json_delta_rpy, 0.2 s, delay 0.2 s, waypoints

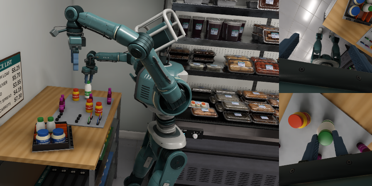R 319 -712 157, 9 -17 -98, -87 -48 0, 30. L 481 124 520, 0 0 -100, 0 -100 0, 110. Base. Camera 573 1339 850, -29 -89 -35, -96 28 7

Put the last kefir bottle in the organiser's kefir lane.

{"right": {"position": {"x": 49.2, "y": 83.5, "z": 14.1}, "rotation": {"roll": 0.1, "pitch": -0.3, "yaw": 6.4}, "grip": 0.25}, "left": {"position": {"x": 0.0, "y": 0.4, "z": -1.0}}, "base": {"forward": -0.3, "left": 0.2, "turn_left": 0.0}}
